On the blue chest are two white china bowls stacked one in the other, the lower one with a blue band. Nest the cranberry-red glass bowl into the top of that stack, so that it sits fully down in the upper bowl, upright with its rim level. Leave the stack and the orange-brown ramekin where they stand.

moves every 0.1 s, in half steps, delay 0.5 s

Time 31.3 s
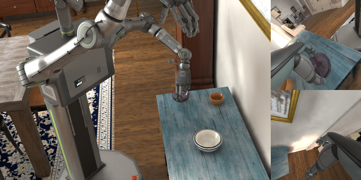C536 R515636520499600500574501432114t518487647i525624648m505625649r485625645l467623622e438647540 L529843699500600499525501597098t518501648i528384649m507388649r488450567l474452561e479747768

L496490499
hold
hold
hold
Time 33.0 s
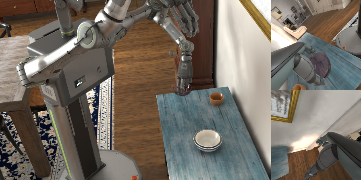C536 R515636520499600500574501432114t518487647i525624648m505625649r485625645l467623622e438647540 L531823688500600499525501597098t518501648i528384649m507388649r488449567l474451560e490728767

L527496356
L529496357
L528496359
L529498357
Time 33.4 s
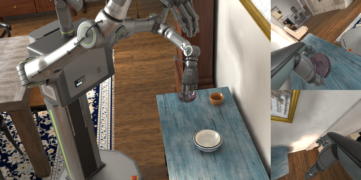C536 R516635520499600500574501432114t518487647i525624648m505625649r485625645l467623622e438647540 L536821667499600499525501597098t518501648i528384649m507388649r488449567l474451560e495750757

L527498356
L527498356
L527498356
L526502358
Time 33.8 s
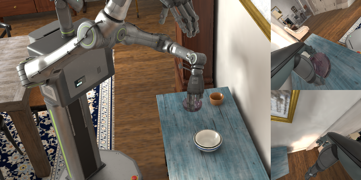C536 R515636520499600500574501432114t518487647i525624648m505625649r485625645l467623622e438647539 L541821644499600499525501597098t518501648i528384649m507388649r488449567l474451560e500773737

L525508364
L520522388t499485502i498509502m501507500l500499500
L513532417
L505530452
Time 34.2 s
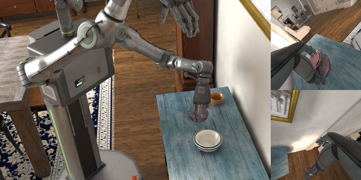C536 R515635520499600500574501432114t518487647i525624648m505625649r485625645l467623622e438647540 L546821622499600499525501597098t518501648i528384649m507388649r488449567l474451560e505788711

L501518478
hold
hold
hold
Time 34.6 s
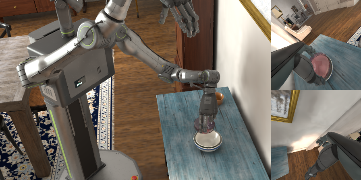C536 R515636520499600500574501432114t518487647i525624648m505625649r485625645l467623622e438647540 L551822601499600499525501597098t518501648i528384649m507388649r488449567l474451560e508794686

hold
L502518498500502500500t501484501
L507536497
L507550497
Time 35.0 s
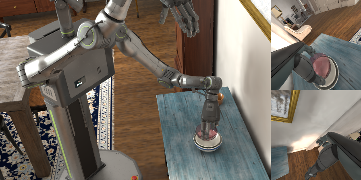C536 R515635520499600500574501432114t518487647i525624648m505625649r485625645l467623622e438647540 L552826595499600499525501597098t518502649i528384650m507388649r488449567l473450560e507795679

L504550499
L500542500
L498532500
L496522499
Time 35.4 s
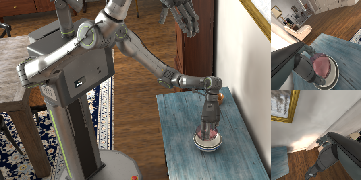C536 R515635520499600500574501432114t518487647i525624648m505625649r485625645l467623622e438647540 L552827595500600499526501597098t518502649i528384650m507388649r488449567l473450560e507795679

L496518499
hold
hold
hold
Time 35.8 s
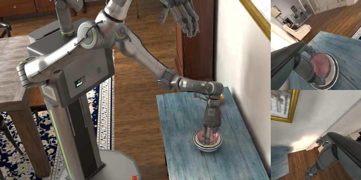C536 R516636520499600500574501432114t518487647i525624648m505625649r485625645l467623622e438647540 L553835594499600499526501597098t518501649i528384650m507388649r488449567l473450560e505797678

Lt500488501i498507501m501505500
Lt500496500i499502500m500502500
Lt500501500i500499500m500499500
hold
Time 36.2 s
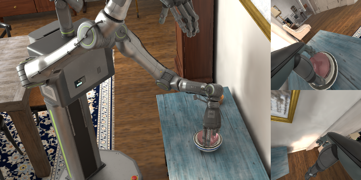C536 R515635520499600500574501432114t518487647i525624648m505625649r485625645l467623622e438647540 L553838594500600499526502597098t518502649i528384650m507388649r488449567l473450560e504798677

Li500499500m500499500
Lt500500501i500499500m500499500
Lt500501501i500497500m500497500
Lt501504500i500498500m500491500r500502503l501502502
Lt501508498i500499500m500489500r500501503l500501504
Lt501509497i500497499m500493500r500502508l501502504
Lt500507498r500500505l502503505
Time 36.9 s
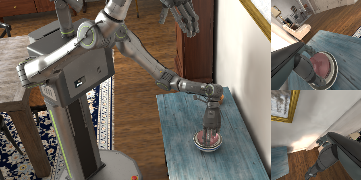C536 R515635520499600500574501432114t518487647i525624648m505625649r485625645l467623622e438647540 L553838594500600499526501597102t518504648i528382649m507386649r488449567l473450560e504798677

Lt499502500r500500504l501502504
Lt499499500i500499500r500500502l501501503
Lr500500502l500500502
L496492499t500498501i500499500r500500502l501500502
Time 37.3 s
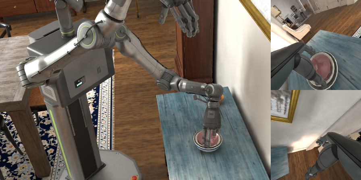C536 R515635520499600500574501432114t518487647i525624648m505625649r485625645l467623622e438647540 L553838594500600499526501597112t518509648i528380649m507378649r488450569l474451562e504798677

L496482499r500500502l500500502
L493464493496500501500r500501501
L487450482488500502500r500501501l500500502
L485462477483500503500r500501501
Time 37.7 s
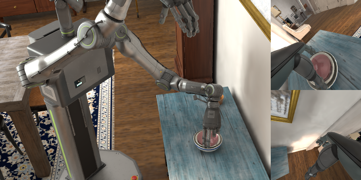C536 R515635520499600500574501432114t518487647i525624648m505625649r485625645l467623622e438647540 L553838594500600499526501597114t518515646i528377648m507376649r488450575l474454568e504798677

L485488477483500505500r500501501
L488514486487500504500
L491526491
L494524497
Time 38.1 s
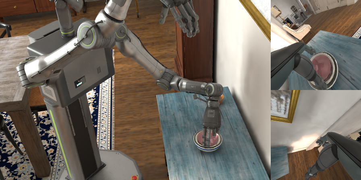C536 R515635520499600500574501432114t518487647i525624648m505625649r485625645l467623622e438647540 L553836594499600498526502597114t518512647i528376648m507376649r488451577l474454570e504797678

L496520497
L496516499
L496514499
hold
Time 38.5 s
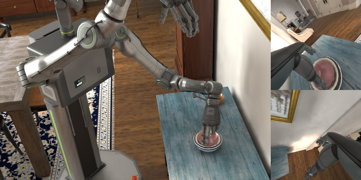C536 R515635520499600500574501432114t518487647i525624648m505625649r485625645l467623622e438647540 L551832590497599490526510596114t518513647i528376648m507376649r488452578l474454571e504797679

hold
hold
Lt501500500
hold
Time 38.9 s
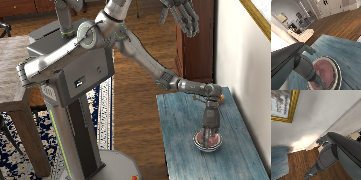C536 R515635520499600500574501432114t518487647i525624648m505625649r485625645l467623622e438647540 L551835590497599489526512596114t518513647i528376648m507376649r488452579l474454571e503798678

hold
L496490501
L498474502500500500500
L499446504504500499500
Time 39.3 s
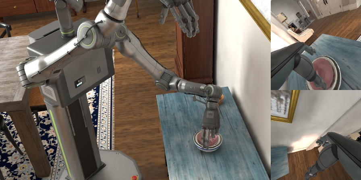C536 R515636520499600500574501432114t518487647i525624648m505625649r485625645l467623622e438647540 L551837590497599489526512596114t517513647i528376648m507376649r488452579l474454571e502799678

L501420504509500497500
L505404509510500498500
L506400515512500498500
L509404520512500498500
L509414522512500498500
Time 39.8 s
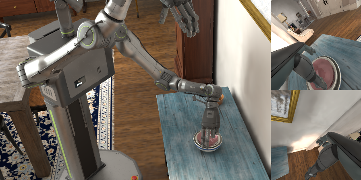C536 R515635520499600500574501432114t518487647i525624648m505625649r485625645l467623622e438647540 L551836590497599489526512596114t518513647i528376648m507376649r488452579l474454571e503798678

L507440517
hold
hold
hold
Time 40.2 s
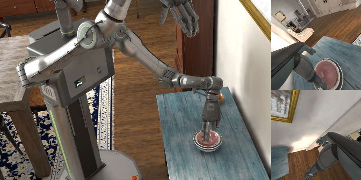C536 R515635520499600500574501432114t518487647i525624648m505625649r485625645l467623622e438647540 L552823591498600493526507596114t518513647i528376648m507376649r488452579l474454571e508794679

hold
hold
hold
hold
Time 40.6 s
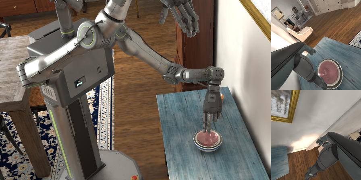C536 R515635520499600500574501432114t518487647i525624648m505625649r485625645l467623622e438647540 L554812594499600498526502597114t518513647i528376648m507376649r488452579l474454571e514789680

hold
L496500499500500498500
hold
hold
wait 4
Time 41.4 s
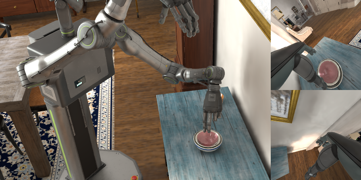C536 R515635520499600500574501432114t518487647i525624648m505625649r485625645l467623622e438647540 L554811595499600499526502597114t518513647i528376648m507376649r488452579l474454571e514789680

hold
hold
hold
hold
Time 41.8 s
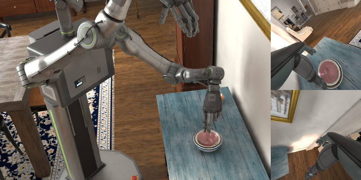C536 R515635520499600500574501432114t518487647i525624648m505625649r485625645l467623622e438647540 L554811595500600499526501597114t518513647i528376648m507376649r488452579l474454571e514789680

hold
hold
hold
hold
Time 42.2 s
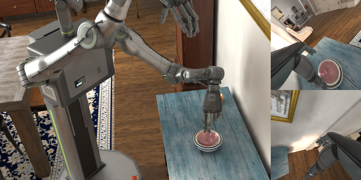C536 R515635520499600500574501432114t518487647i525624648m505625649r485625645l467623622e438647540 L554811595500600499526501597114t518513647i528376648m507376649r488452579l474454571e514789680

done
